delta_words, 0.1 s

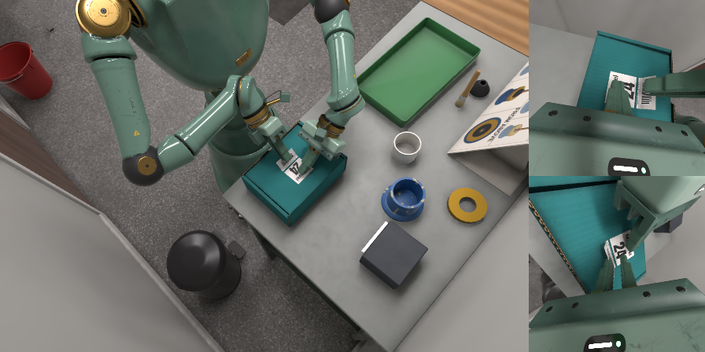R -64 932 453, 43 76 -49, 54 -65 -54, 14. L -16 947 418, -53 67 -53, -70 0 71, 0. Base. Camera 1053, -12 91 39, 99 13 0

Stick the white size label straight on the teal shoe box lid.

R left 12 away 11 tipaway 0 open 1 L right 0 B500500500
